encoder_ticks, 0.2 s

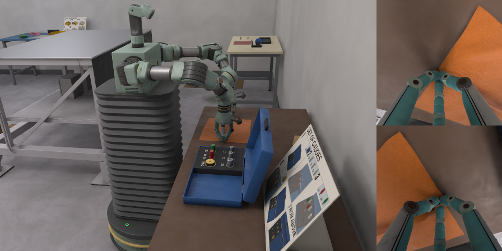R joints 100 27 -127 103 -106 66 26, 478 -141 16, 0 2 -100, -87 -49 -1, 6, tips 0 -8 147, 9 5 148, -12 9 147. L joints 88 31 -109 102 -120 84 16, 483 139 17, 0 -1 -100, 85 -53 1, 2, tips 0 6 148, 6 -4 149, -12 -7 148. Torso joints 342. Base. Camera 600 -1601 735, -19 90 -40, 98 19 -4
3183,2352,608,3218,845,2793,2339,6,0,-8,147,9,5,148,-12,9,147,3053,2404,813,3205,684,3000,2227,2,0,6,148,6,-4,149,-12,-7,148,342,0,0,2048

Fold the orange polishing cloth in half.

3179,2350,607,3216,845,2793,2339,0,0,-10,146,3,2,147,-9,5,146,3050,2402,812,3203,684,2999,2228,0,0,0,147,1,0,147,-7,-5,147,342,0,0,2048
